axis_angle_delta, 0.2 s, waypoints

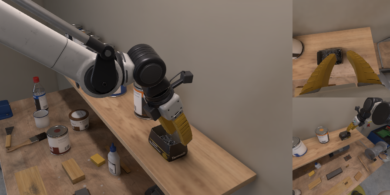R 435 -560 492, 34 -28 -90, -65 -76 0, 37. Camera -170 -613 942, 85 21 -48, 23 -97 0

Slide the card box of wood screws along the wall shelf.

position: 0.0 0.0 0.0; rotation: -0.86 0.49 -0.14 0.2; gripper: 3.4
